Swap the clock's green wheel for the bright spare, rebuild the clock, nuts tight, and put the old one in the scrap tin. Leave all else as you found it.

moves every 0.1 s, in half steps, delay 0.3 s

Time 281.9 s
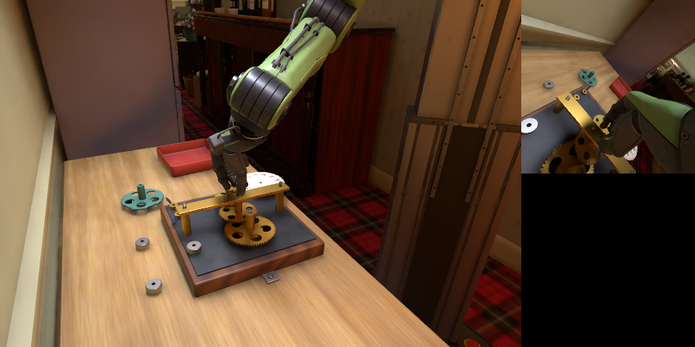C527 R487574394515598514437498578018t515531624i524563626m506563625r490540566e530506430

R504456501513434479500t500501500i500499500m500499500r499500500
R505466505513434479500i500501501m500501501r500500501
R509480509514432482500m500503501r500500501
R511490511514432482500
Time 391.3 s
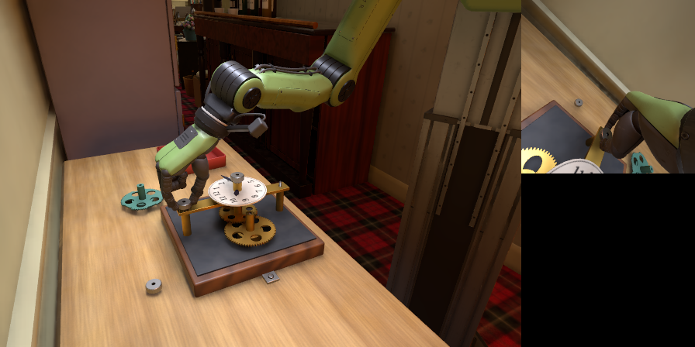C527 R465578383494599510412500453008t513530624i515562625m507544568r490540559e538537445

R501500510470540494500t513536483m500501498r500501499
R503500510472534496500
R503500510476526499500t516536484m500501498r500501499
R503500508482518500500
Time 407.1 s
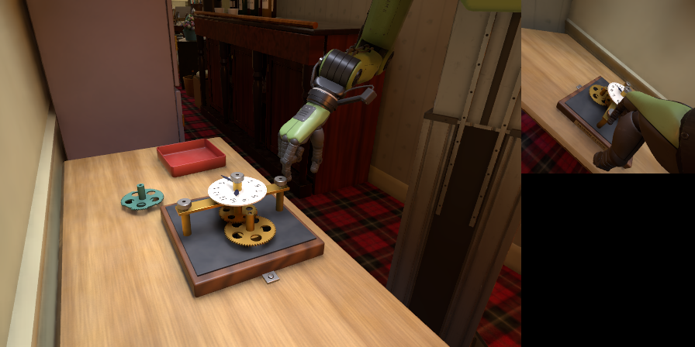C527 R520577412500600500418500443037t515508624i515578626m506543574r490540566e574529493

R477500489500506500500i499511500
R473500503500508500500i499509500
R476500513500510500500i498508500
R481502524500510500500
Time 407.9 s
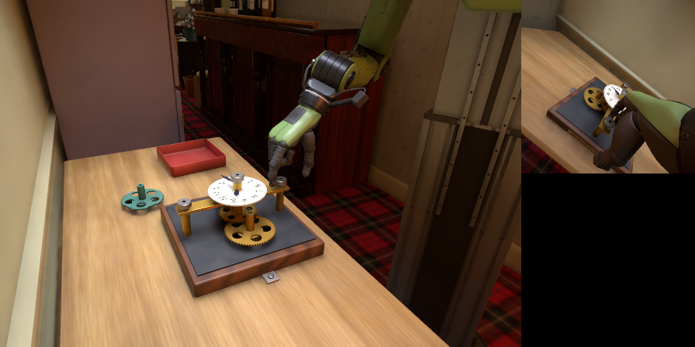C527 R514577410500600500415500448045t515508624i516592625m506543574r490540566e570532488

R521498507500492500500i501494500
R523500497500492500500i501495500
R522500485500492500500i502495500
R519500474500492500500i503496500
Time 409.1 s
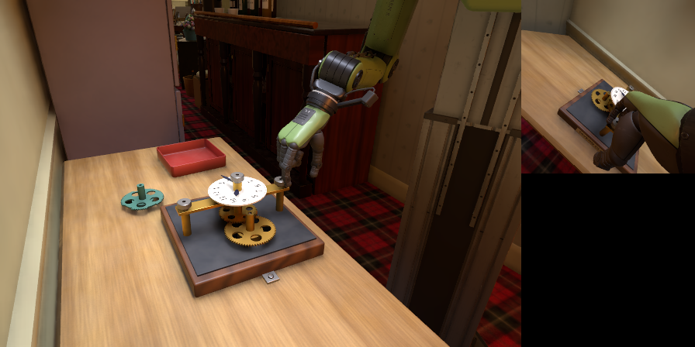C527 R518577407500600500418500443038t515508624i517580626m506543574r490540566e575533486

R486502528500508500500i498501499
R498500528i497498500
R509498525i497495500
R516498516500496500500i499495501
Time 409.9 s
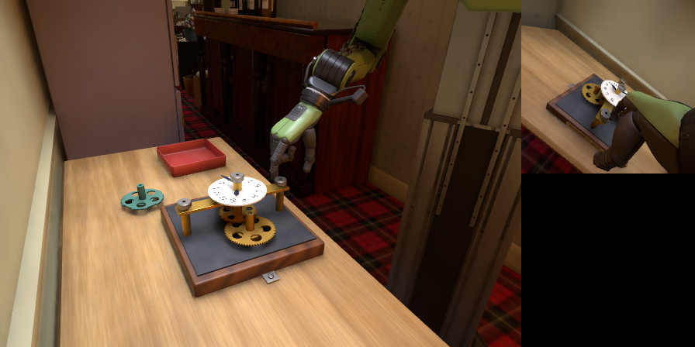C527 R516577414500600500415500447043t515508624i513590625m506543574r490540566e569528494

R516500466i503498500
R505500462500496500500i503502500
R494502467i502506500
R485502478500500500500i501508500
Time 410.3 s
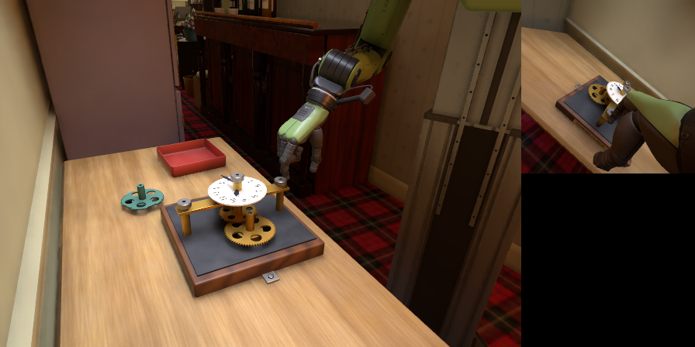C527 R520577413500600500418500443038t515508624i514579625m506543574r490540566e573528493

R477500487500504500500i500510500
R476500499500508500500i499510500
R475500509500510500500i498510500
R479502522500508500500
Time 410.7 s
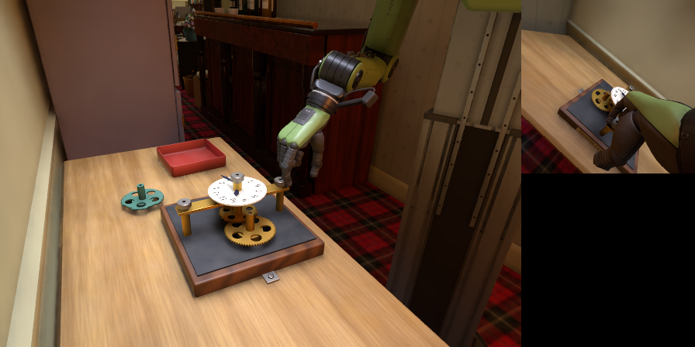C527 R518577407500600500418500443038t515508624i517580625m506543574r490540566e575533487

R485500526500508500500
R486500518500508500500i498498500
R485498504500506500500i498496500
R492500485500500500500i499495500
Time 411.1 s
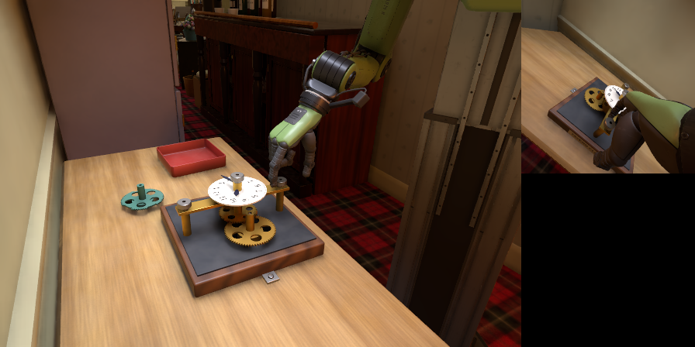C527 R514577409500600500415500447044t515508624i516592625m506543574r490540566e571532487

R499500476500496500500i500496500
R500500482
hold
hold
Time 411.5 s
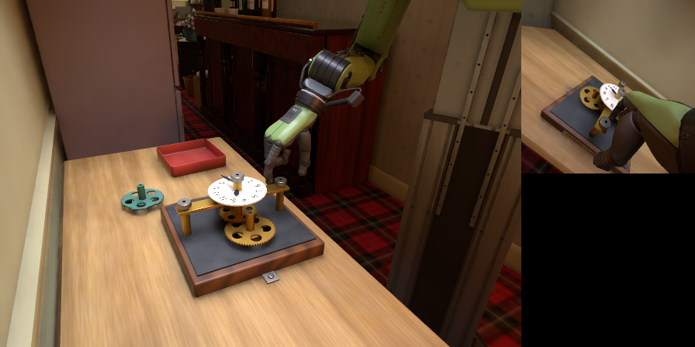C527 R512577409500600500414500449042t515508624i514587625m506543574r490540566e568531488

R502500500
hold
R508500503500498500500
R513500510
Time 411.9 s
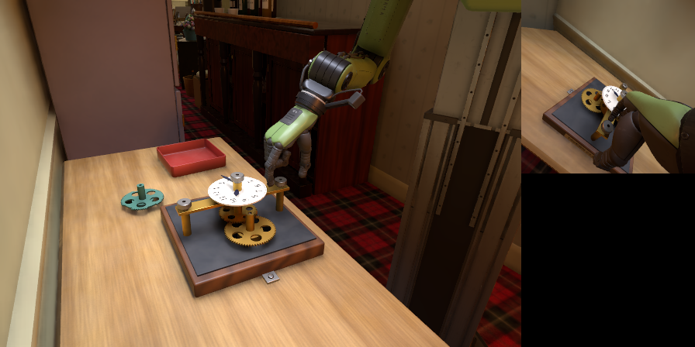C527 R512577408500600500414500449041t515508624i515586625m506543574r490540566e569533486

R510498519
R503500525500502500500
R504500529i500495500
R511500526500500500500i501493501
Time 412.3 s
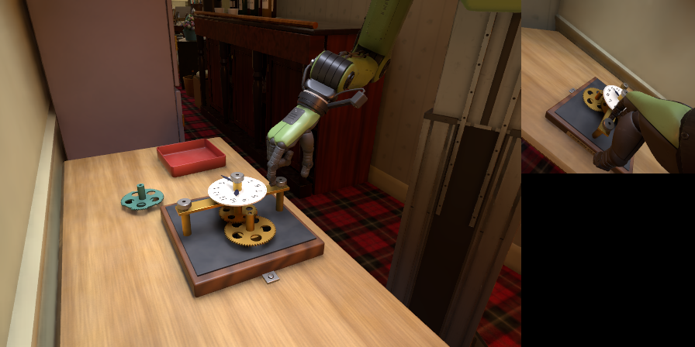C527 R514577409500600500415500448043t515508624i515589625m506543574r490540566e570532487

R520500519500496500500i501492501
R523500507500492500500
R525500493500492500500i501494500
R522500483500492500500
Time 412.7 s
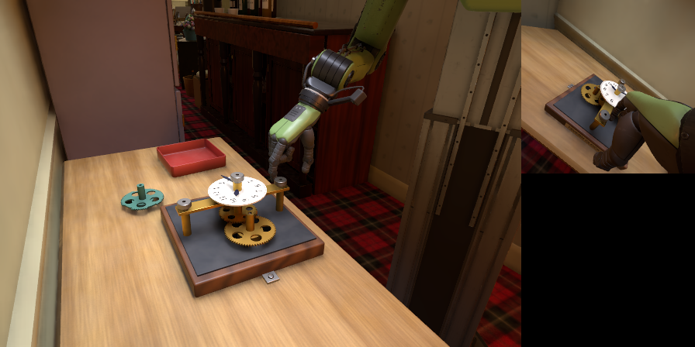C527 R515577414500600499415500448042t515508624i514587625m506543574r490540566e569528493

R517500474500492500500
R512500469500492500500i502502500
R502500468500496500500i502505500
R492500471i502507500
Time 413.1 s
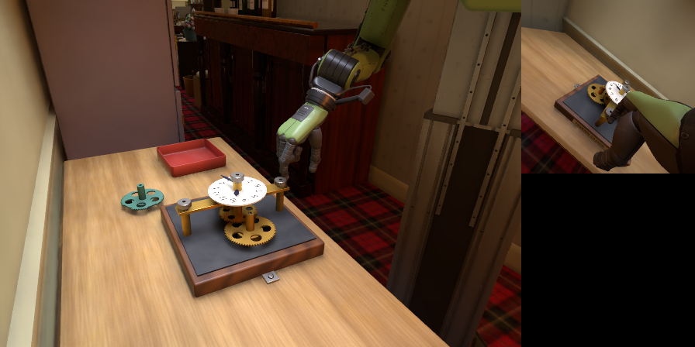C527 R519577413500600500417500444038t515508624i514579625m506543574r490540566e572528494

R482500480500502500500i501509500
R475500489500506500500i500511500
R473500503500508500500i499510500
R476500513500510500500i499509500
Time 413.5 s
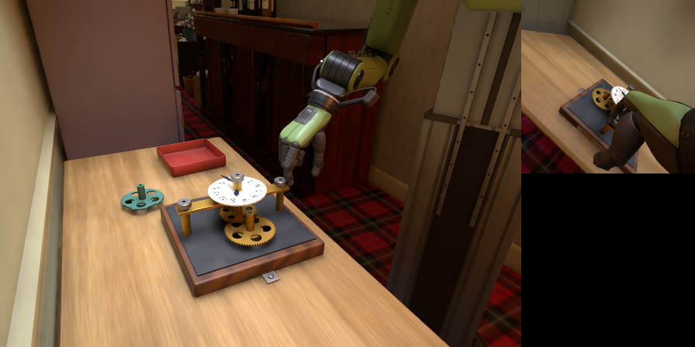C527 R519577408500600500419500442038t515508624i517579625m506543574r490540566e575532488

R483502524500510500500i498504500
R490502529i498500500
R500500528i497497500
R509498525i498494500
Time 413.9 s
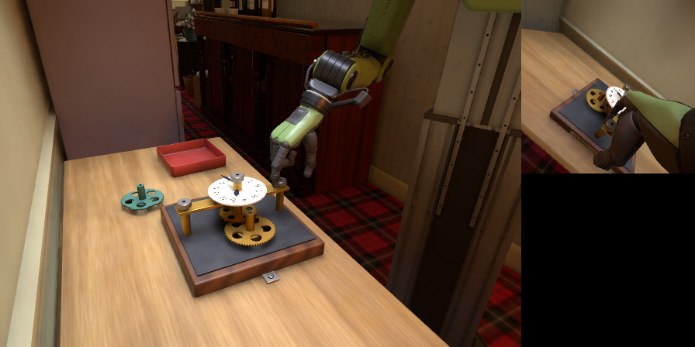C527 R515577408500600500415500447044t515508624i517591625m506543574r490540566e571533487

R516498516500498500500i499494500
R521498507500494500500i500493501
R523500495500492500500i500495501
R524500487500490500500i502494501
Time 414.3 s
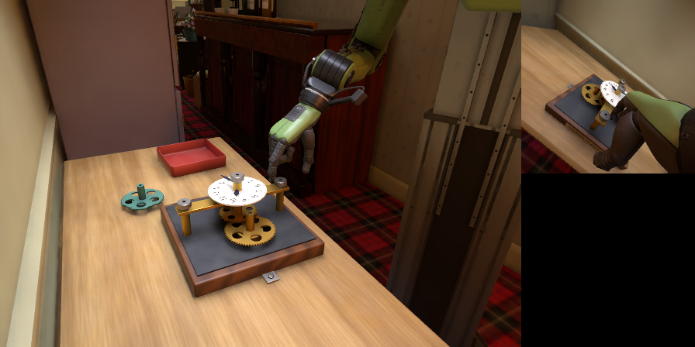C527 R515577414500600500415500448043t515508624i514590625m506543574r490540566e569528493

R519500476500492500500
R514500466500492500500i503498500
R505500462
R496500467i502506500
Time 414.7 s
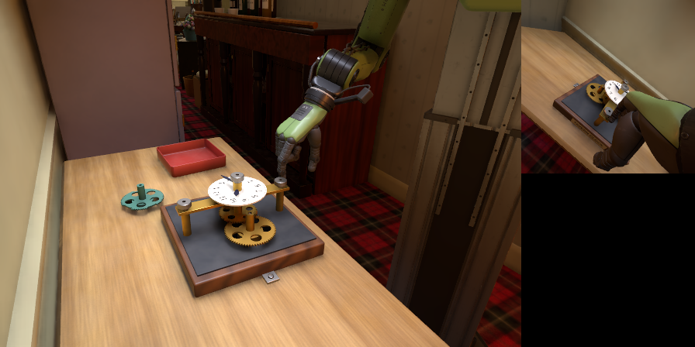C527 R519577414500600500417500444040t515508624i513583626m506543574r490540566e572527495

R497502477i501508500
R498500484500498500500i501511500
R487502488500502500500i500506500
R473500491500506500500i499501500
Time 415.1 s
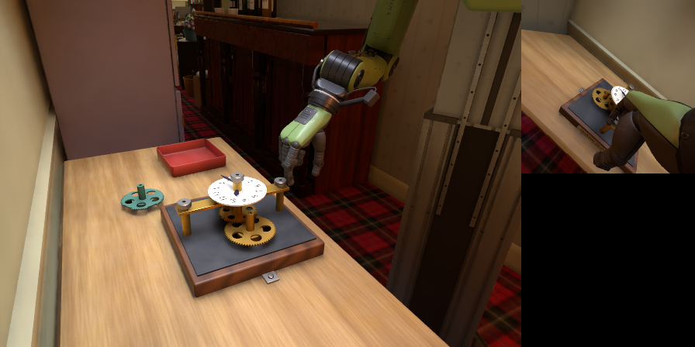C527 R520577408500600500418500442037t515508624i516578626m506543574r490540566e575532488

R464500501500510500500
R466500512500512500500
R478500513500510500500
hold
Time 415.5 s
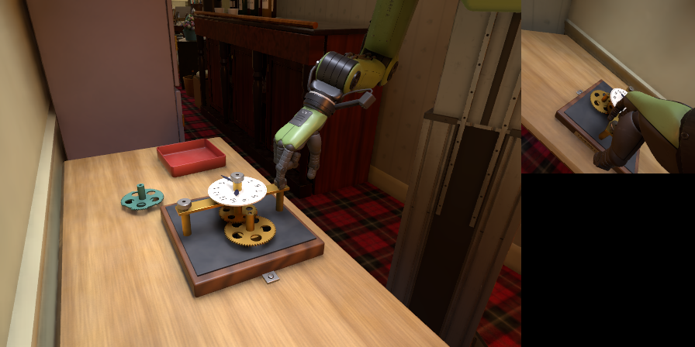C527 R516577406500600500417500444042t515508624i516587626m506543574r490540566e574534484

hold
hold
R497500496505488505500t500505500i500496500
R493502493513476510500t500513500i500488500
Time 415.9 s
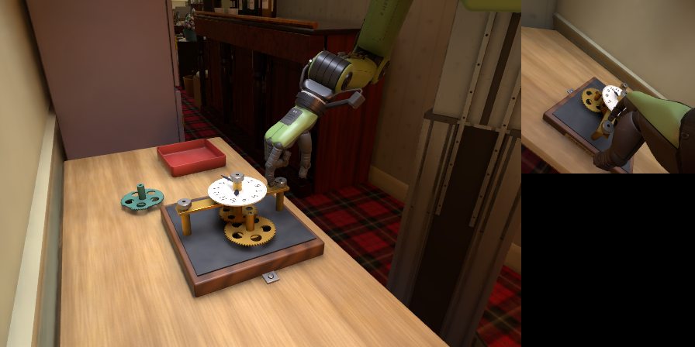C527 R512577408500600500414500449041t515508624i515586625m506543574r490540566e569533485

R491502489518466514500
R492502487520462517500t500501500i500496500
R494502487518464516500t500503500i500496499r500500499
R495502491514468514500t500508499i500491498m500500497r500500497
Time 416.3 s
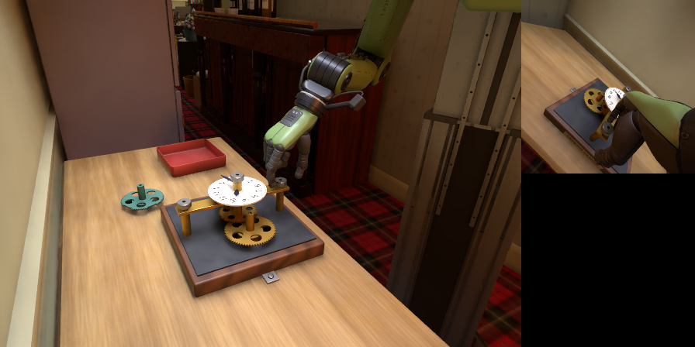C527 R511578407496600506420500440031t515516624i515579626m506543574r490540566e569534484

R497500496507480509500t500501500i500497500m500500501r500501500
Rt500499500i500501500m500500501r500500501
R500500500500500500500t500503500i500497500m500500501r500500501
Rt500501500i500499500m500501501r500500501
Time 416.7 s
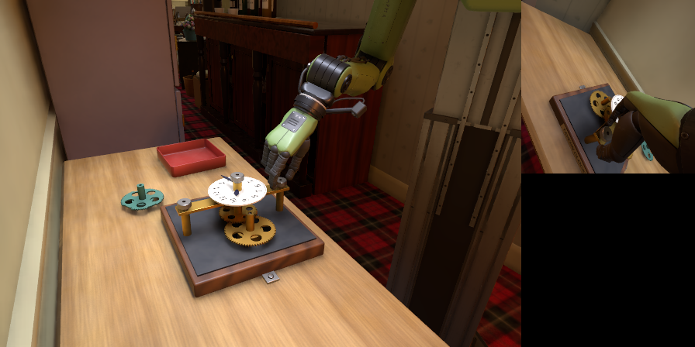C527 R509578405482597515437500422020t515522624i515571624m506543572r490540564e570536481

Rt500504500i500497500m500501500
hold
Rt500503500i500497500
Rt500503500
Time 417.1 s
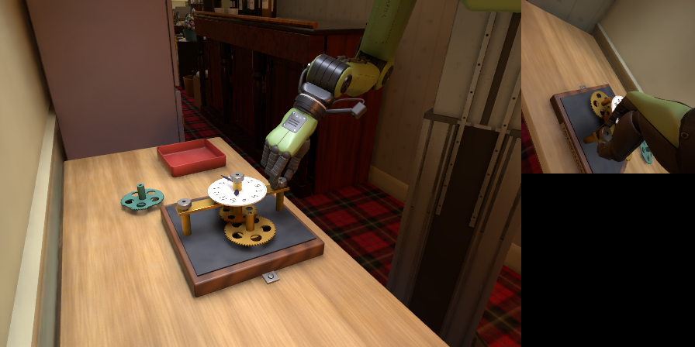C527 R509578405481597515438500422019t515523624i515570625m506544574r490540566e570536481

Rt500503500i500497500
Rt499503500i499497500
Rt499503500
Rt500503500i500497500
Rt500503500i500496500
Rt500499500i500499500
Rt501513496i502486496m500500499r500500498
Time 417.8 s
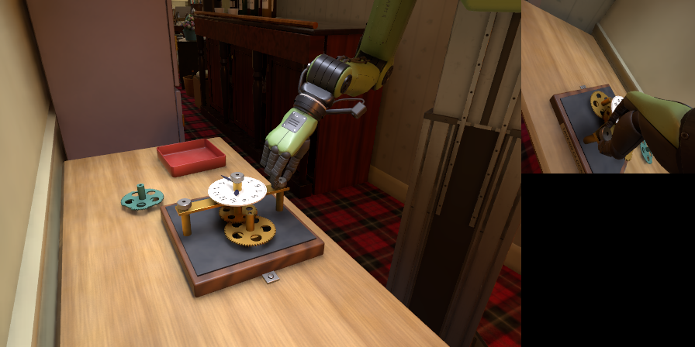C527 R509578405482597515438500422012t515528624i515567625m506544574r490541566e570536481

Rt503527490i505473489m500500497r500500497
Rt505536483i507465482
Rt504535484m500500497r500500497
R502500498497508496500t505535484i503466483m500500497r500500497
R500500500493518491500m500500497
R498498502489528489500i506467484m500500497r500500497
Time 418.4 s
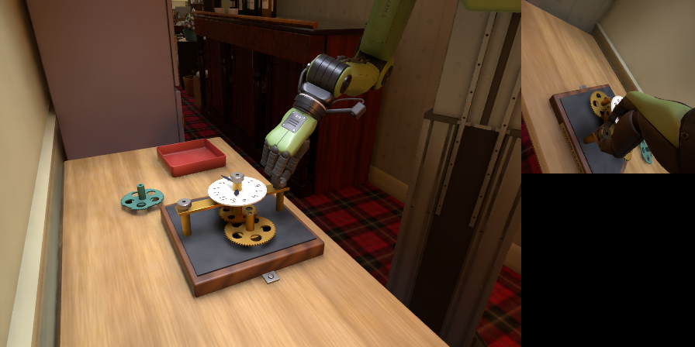C527 R509578405481597515438500422008t515531624i519564625m506544571r490541564e570536481

R496498503486534486500t508535483m500500497
R496498503482538486500
R497498506478542485500m500500497r500501497
R497500506476542485500
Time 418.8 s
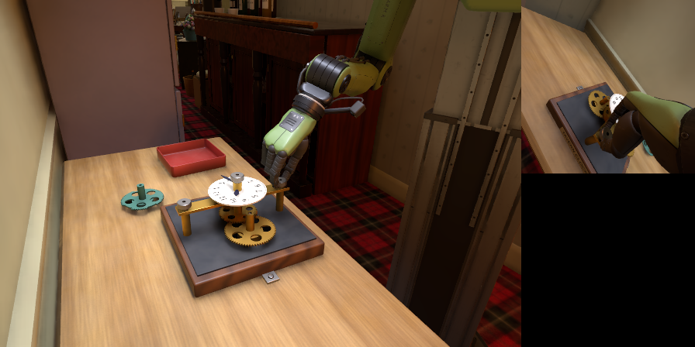C527 R509578405488599512429500429008t513531624i516563624m506544568r490541560e569536480

R497500506475540487500
R497500506477534489500m500501498r500501499
R497500506477530491500
R499500506481522494500
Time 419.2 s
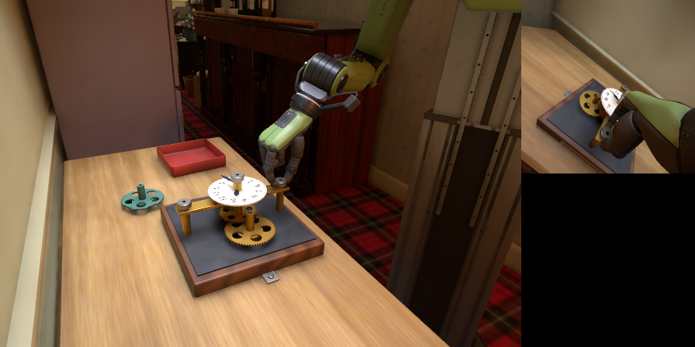C527 R509578405501600498412500452007t513532623i516564625m506544565r490541557e567535483

R499500504484516496500
Rt510534484r500501499
R500500502498504500500
R498500502500502500500
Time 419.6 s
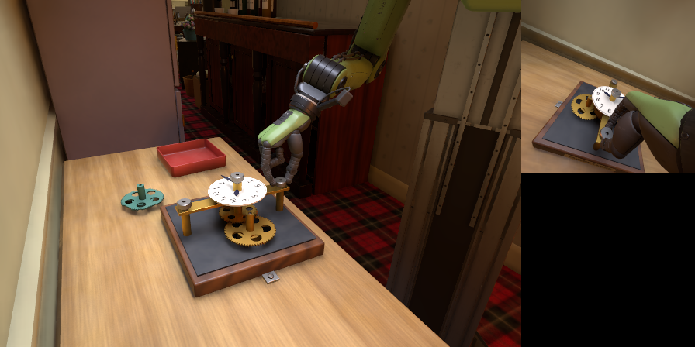C527 R509578405505598482404500471008t512532623i516564625m506545563r490542556e567532487

hold
hold
Rt507527489i505474489
Rt502510497i501491497
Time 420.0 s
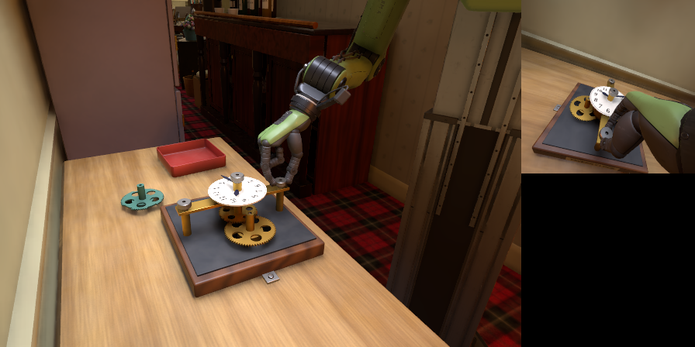C527 R509578406506597478403500475008t514531623i516563625m506545563r490543555e567532488

Rt500499500i501501500
R500500500t500498500i501502500
Rt500497500i500503500
Rt500497500i500504500
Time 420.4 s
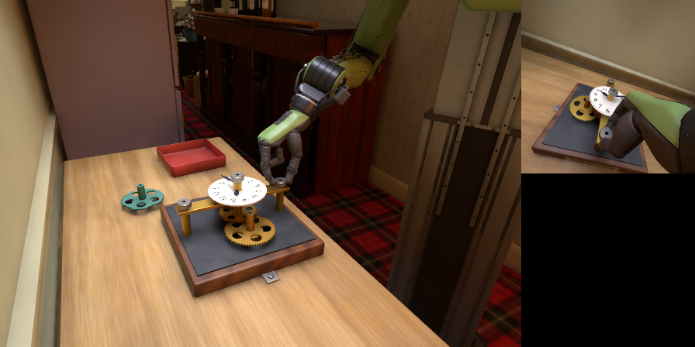C527 R509578406506597478403500475009t514531624i515564625m506545563r490543555e567532488

Rt501492500i500507500m500499505r500498504
Rt501494501i500504501m500499506r500497506
R500500500502498500500m500500506r500498508
R500498498512488504500m500500506
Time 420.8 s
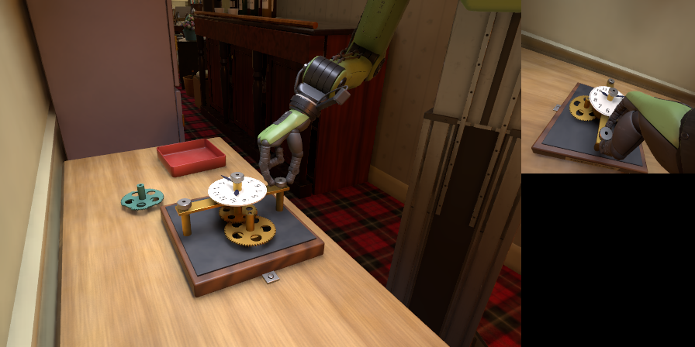C527 R509578406506597478403500475014t514528624i516567625m506545563r490543555e567532488

R501498494523476507500m500500505r500500505
R501498492531462512500m500499504
R503500492534450516500m500500502
R505500493534444520500
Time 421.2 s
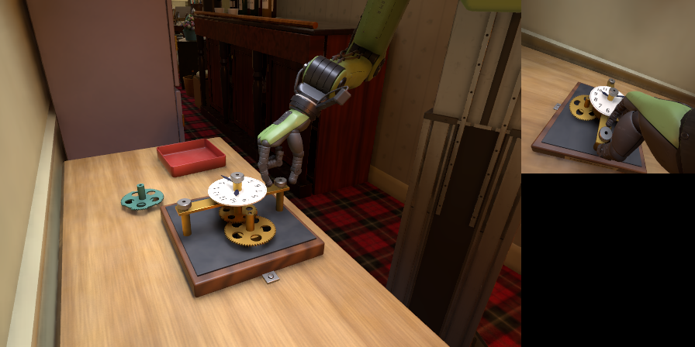C527 R509578406505598481404500472022t514522625i516572626m506544570r490541563e566532487

R507500495530444520500m500500501
R506500497524450521500
R506502497518458518500
R504502499511476511500
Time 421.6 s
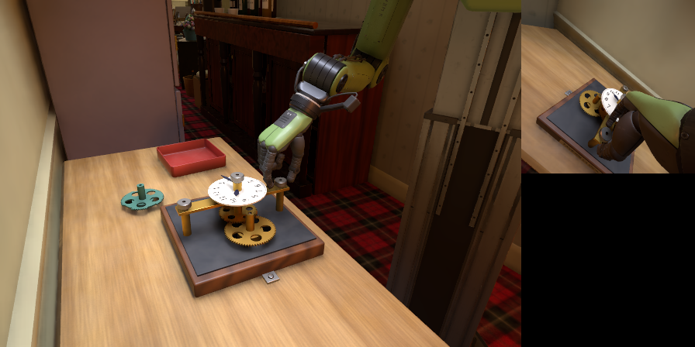C527 R509578405497600504418500443021t514521625i516572626m506544573r490541566e567535481

hold
R500500500i499500500
R500500500500500500500
Rt501505500i500495500
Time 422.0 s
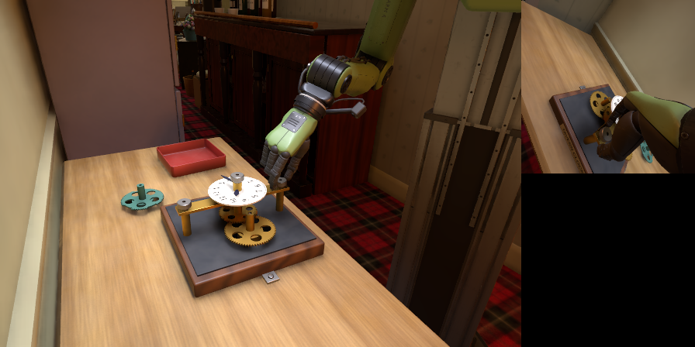C527 R509578405482597514438500422021t514521625i515572626m506543574r490541566e570536481

Rt500506500i500494500
Ri500493500
Rt500505500i500493500
Rt500505500i500496500
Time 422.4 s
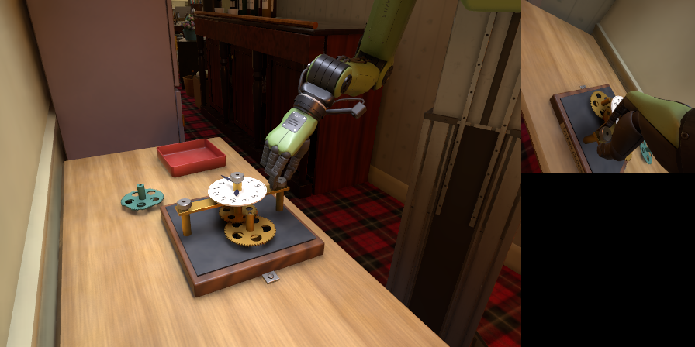C527 R509578405481597515438500421018t515524625i515570626m506543574r490541566e570536481

Rt500505500i500499499
Rt501506498i502490497
Rt502520493i504475491m500500498r500500498
Rt504533485i507463483m500500497r500500497
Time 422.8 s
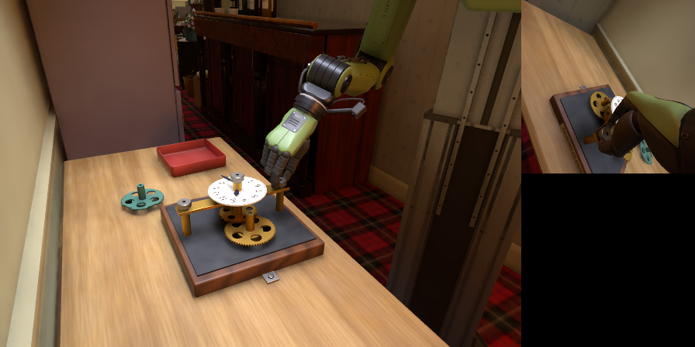C527 R509578405481597515438500421011t515529625i515566626m506543574r490541566e570536481

Rt505536483i508460480m500500497
R502500500500502500500t505537482i508462480m500500497r500500497
R500500500497510496500m500500497r500500497
R498500502493518491500m500500497
R498498502489528489500t507536483m500500497r500500497
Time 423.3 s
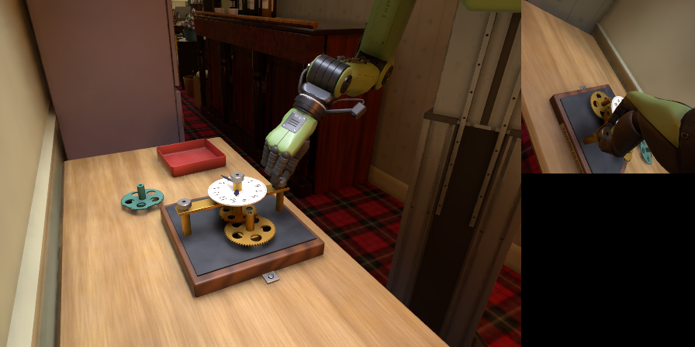C527 R509578405481597515438500421008t514530624i515563625m507544572r490541563e570536481

R498498504486534486500
R495500505482540484500m500500497r500501497
R495500505480542483500
R497500508478542485500t512536482m500500497r500501498
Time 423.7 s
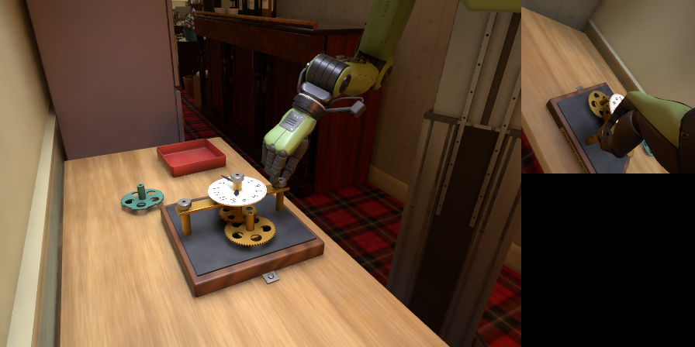C527 R509578405488599511430500429008t512531624i516563625m507544568r490541560e569536480

R497500508475540487500
R497500508475536489500
R497500508477530491500t514536483i507463481m500501498r500501499
R499500508481524494500
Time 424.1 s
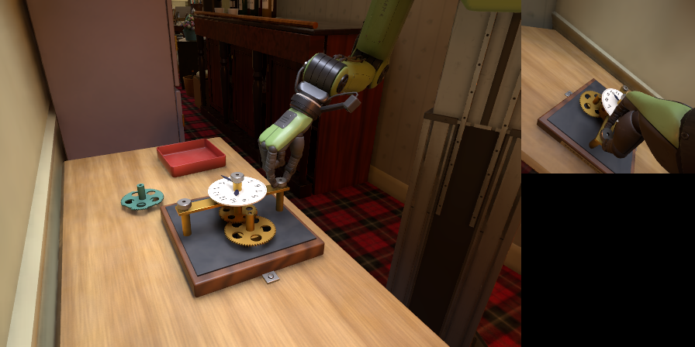C527 R509578405500600498413500451007t509531624i516563625m507544565r490542557e567535482

R499500506487516494500
R499500506492510497500t515536483
hold
Rt516536482
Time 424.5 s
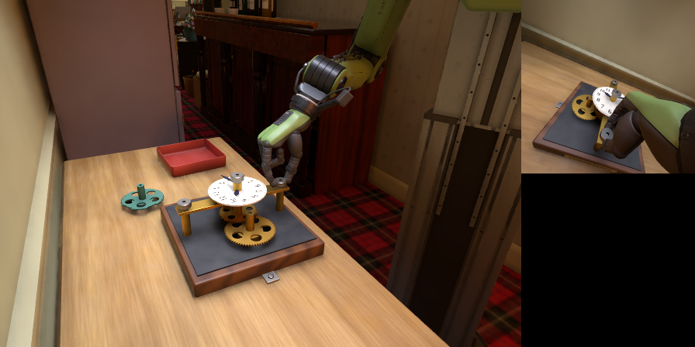C527 R509578405505598481404500471008t509531623i516563625m507545563r490543556e567532487

hold
Rt513528489i504471488
Rt504510498i501489497
Rt499499500i500501500
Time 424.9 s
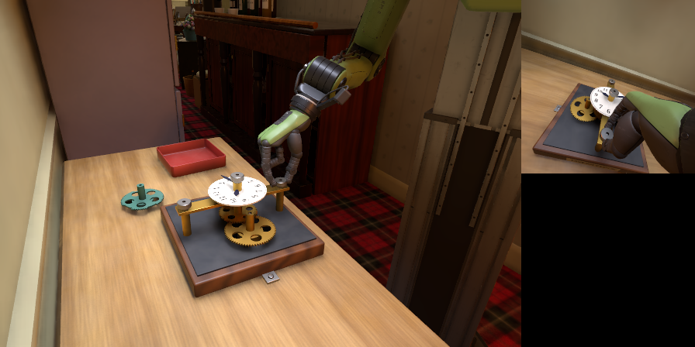C527 R509578405506597477403500475008t509531623i516563626m507545562r490543556e567532488

Rt499498500i499502500
Rt499497500i499503500
Rt500496499i500503499
Rt502489500i499509499m500499505r500498504
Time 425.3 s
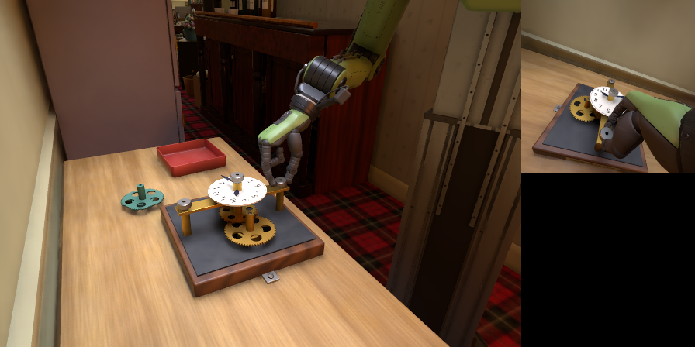C527 R509578405506597477403500475010t510530624i517565626m507545562r490543556e567532488

Rt504491500m500499506r500497506
Rt505494501i499504500m499501507r500497507
Rm499500506r500499506
Rm500500505
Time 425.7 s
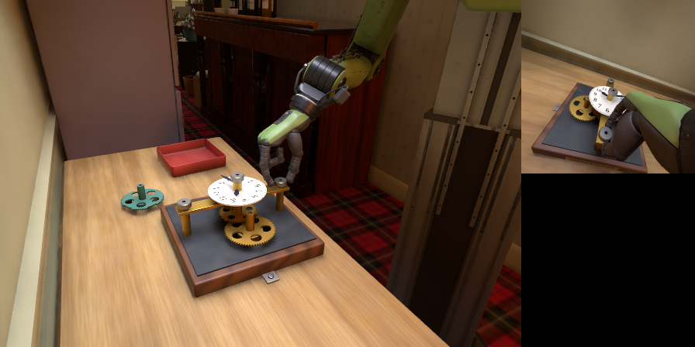C527 R509578406506597478403500475017t510525623i516570625m507544563r490542556e567531488

Rm500499504r500501503
hold
hold
R500492500m500500501
